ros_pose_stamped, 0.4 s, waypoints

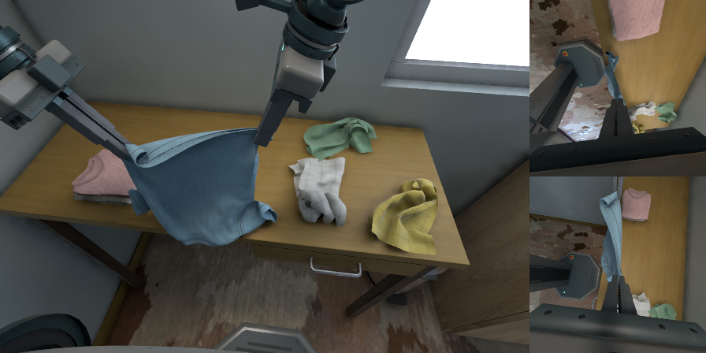R 444 52 1106, 0 32 -95, 100 0 0, 3. L 408 296 1080, 0 -48 -88, 100 0 0, 3. Base. Head 7 53. Camera 128 11 1413, 60 7 -80, 12 -99 0
right_pose: {position: {x: 0.4439, y: 0.0524, z: 1.1059}, orientation: {x: -0.697, y: -0.698, z: -0.116, w: 0.114}}
right_gripper: {position: 0.0034}
left_pose: {position: {x: 0.4084, y: 0.2962, z: 1.0804}, orientation: {x: 0.685, y: 0.685, z: -0.175, w: 0.175}}
left_gripper: {position: 0.0025}
base: {forward: 0.0000, left: 0.0000, turn_left: 0.000}
head: {pan: 0.122, tilt: 0.920}

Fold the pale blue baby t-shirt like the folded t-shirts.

right_pose: {position: {x: 0.4947, y: 0.0485, z: 1.0759}, orientation: {x: -0.698, y: -0.696, z: -0.121, w: 0.120}}
right_gripper: {position: 0.0060}
left_pose: {position: {x: 0.4592, y: 0.2923, z: 1.0504}, orientation: {x: 0.684, y: 0.685, z: -0.176, w: 0.176}}
left_gripper: {position: 0.0000}
base: {forward: 0.0007, left: 0.0007, turn_left: 0.000}
head: {pan: 0.120, tilt: 0.919}
